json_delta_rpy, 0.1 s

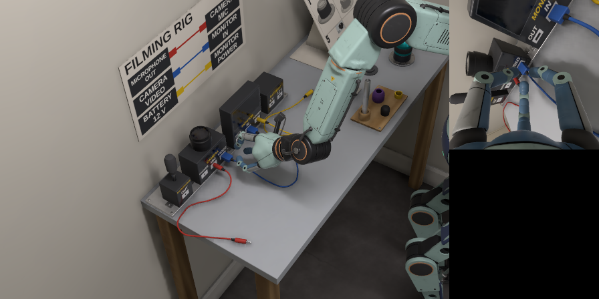R 585 192 72, 77 -32 -55, -51 21 -83, 21, tips 0 -19 146, 16 9 146, -16 9 146. Base. Camera 233 1287 1309, 24 -64 -73, -96 -25 -9

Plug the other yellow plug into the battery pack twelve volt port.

{"arm": {"position": {"x": -11.3, "y": -18.6, "z": 5.6}, "rotation": {"roll": 0.7, "pitch": 0.6, "yaw": -4.7}, "grip": 0.17}}
